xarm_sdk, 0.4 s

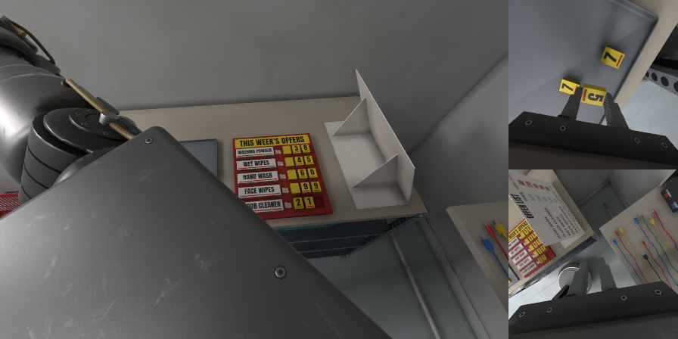R 624 -273 470, 23 19 -96, 47 -88 -6, 20. L 117 466 72, 0 0 -100, -55 -84 0, 39. Base. Head 44 58. Camera 100 49 720, 38 37 -85, 70 -72 0
right.set_servo_cartesian([624.0, -273.4, 470.3, -176.4, -16.8, 26.8])
right.set_gripper_position(156)
left.set_servo_cartesian([116.6, 465.8, 71.6, -179.9, -0.2, -33.2])
left.set_gripper_position(300)
base.move(0.0, 0.0, 0.0)
head.move(44.1, 57.7)

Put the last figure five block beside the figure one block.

right.set_servo_cartesian([623.8, -273.7, 470.4, -176.4, -16.8, 26.8])
left.set_servo_cartesian([163.9, 435.7, 75.4, -179.9, -0.2, -14.9])
left.set_gripper_position(239)
base.move(0.1, 0.2, 0.0)
head.move(44.0, 57.7)
